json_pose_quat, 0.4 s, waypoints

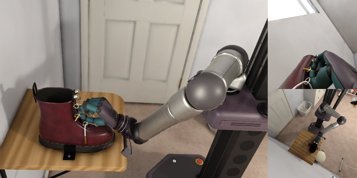R 598 150 154, 98 -16 -12, 14 14 98, 0, tips 17 36 106, 19 55 107, 6 43 71, -10 41 63, -21 39 57. Base. Camera 507 815 748, -10 -80 -59, -99 5 11
{"arm": {"position": [0.598, 0.150, 0.154], "rotation": [0.539, 0.527, 0.531, 0.389], "gripper": 0.000, "thumb": [0.017, 0.036, 0.106], "index": [0.019, 0.055, 0.107], "middle": [0.006, 0.043, 0.071], "ring": [-0.010, 0.041, 0.063], "little": [-0.021, 0.039, 0.057]}, "base": [0.000, 0.000, 0.000]}

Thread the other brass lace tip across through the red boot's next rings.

{"arm": {"gripper": 0.005, "thumb": [0.017, 0.033, 0.107], "index": [0.018, 0.064, 0.108], "middle": [0.006, 0.043, 0.074], "ring": [-0.010, 0.040, 0.065], "little": [-0.021, 0.039, 0.059]}}
